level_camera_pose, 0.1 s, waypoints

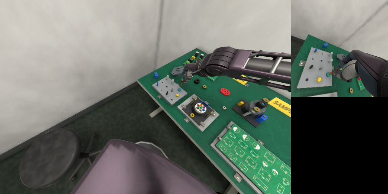R 192 355 330, 0 100 0, -12 0 99, 0, tips 13 30 105, 14 45 105, 6 37 57, -9 35 52, -18 34 46. Base. Camera 1255, 0 84 54, 100 0 0
R548589332500600500488500599000t500500500i500500500m500500500r500500500l500500500 B500500500

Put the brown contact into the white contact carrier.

R559589319500600500489500599001t501505499i501495499
